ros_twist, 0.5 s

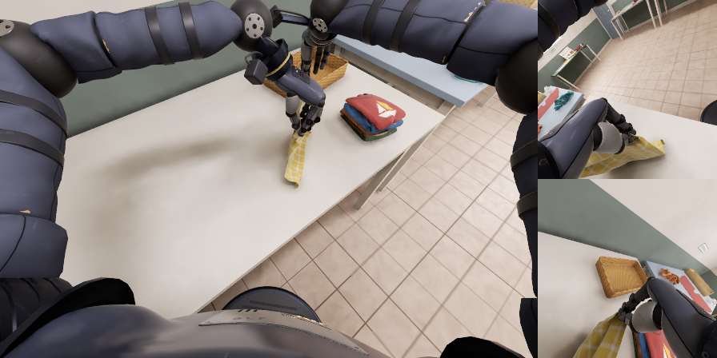R 714 -9 230, 10 1 -99, 99 7 10, 0, tips 15 41 124, 21 47 125, 8 49 127, -13 47 122, -28 49 109. L 492 -11 215, -6 -1 -100, -7 100 0, 0, tips 12 -42 124, 21 -47 125, 5 -50 127, -13 -47 122, -27 -49 110. Base. Head 8 56. Camera 121 10 556, 55 8 -83, 14 -99 0

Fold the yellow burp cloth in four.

right_twist: {linear: {x: 0.000, y: 0.090, z: -0.064}, angular: {x: 0.00, y: 0.00, z: 0.07}}
right_gripper: {position: 0.000}
right_thumb: {thumb_x: 0.000, thumb_y: 0.000, thumb_z: 0.000}
right_index: {index_x: 0.000, index_y: 0.000, index_z: 0.000}
right_middle: {middle_x: 0.000, middle_y: 0.000, middle_z: 0.000}
right_ring: {ring_x: 0.000, ring_y: 0.000, ring_z: 0.000}
right_little: {little_x: 0.000, little_y: 0.000, little_z: 0.000}
left_twist: {linear: {x: 0.001, y: 0.090, z: -0.063}, angular: {x: 0.00, y: 0.04, z: 0.00}}
left_gripper: {position: 0.000}
left_thumb: {thumb_x: 0.000, thumb_y: 0.000, thumb_z: 0.000}
left_index: {index_x: 0.000, index_y: 0.000, index_z: 0.000}
left_middle: {middle_x: 0.000, middle_y: 0.000, middle_z: 0.000}
left_ring: {ring_x: 0.000, ring_y: 0.000, ring_z: 0.000}
left_little: {little_x: 0.000, little_y: 0.000, little_z: 0.000}
cmd_vel: {linear: {x: 0.000, y: 0.000}, angular: {z: 0.000}}
head: {pan: 0.00, tilt: 0.00}
